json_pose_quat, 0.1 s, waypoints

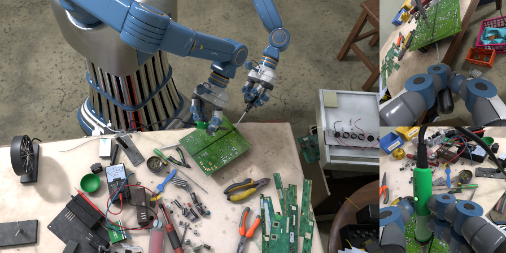R 512 -179 157, 11 -80 -60, -97 5 -24, 14, tips 0 -46 120, 14 -9 106, -16 -10 106. L 566 50 44, 16 -87 -48, -82 15 -55, 0, tips 0 15 117, 16 1 115, -15 -16 119. Camera 826 -655 1196, -27 37 -89, 78 62 2
{"right": {"position": [0.512, -0.179, 0.157], "rotation": [0.242, 0.578, -0.682, 0.379], "gripper": 0.014, "thumb": [0.000, -0.046, 0.120], "index": [0.014, -0.009, 0.106], "middle": [-0.016, -0.010, 0.106]}, "left": {"position": [0.566, 0.050, 0.044], "rotation": [0.180, 0.441, -0.737, 0.479], "gripper": 0.000, "thumb": [0.000, 0.015, 0.117], "index": [0.016, 0.001, 0.115], "middle": [-0.015, -0.016, 0.119]}}

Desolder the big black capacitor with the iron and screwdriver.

{"right": {"position": [0.505, -0.185, 0.160], "rotation": [0.249, 0.578, -0.677, 0.382], "gripper": 0.000, "thumb": [0.000, -0.030, 0.118], "index": [0.015, -0.018, 0.094], "middle": [-0.015, -0.016, 0.099]}, "left": {"position": [0.562, 0.052, 0.044], "rotation": [0.175, 0.453, -0.728, 0.484], "thumb": [-0.001, 0.006, 0.113], "index": [0.015, 0.002, 0.115], "middle": [-0.010, -0.002, 0.110]}}
